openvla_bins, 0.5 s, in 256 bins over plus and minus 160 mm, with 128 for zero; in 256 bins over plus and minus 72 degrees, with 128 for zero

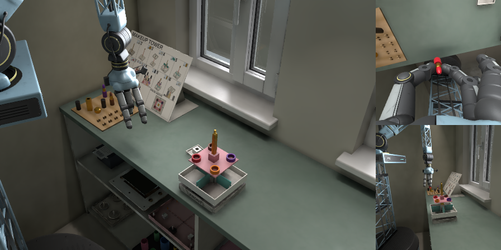R -234 -59 1466, 2 83 56, 50 48 -72, 9, tips 0 -17 175, 30 97 175, 0 15 177, -30 103 173. Base. Camera 1009, 0 -80 -59

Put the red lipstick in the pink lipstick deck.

204 151 52 128 158 151 0 128 128 128 128 127 128 128 128 128 128 127 128 128 128 128
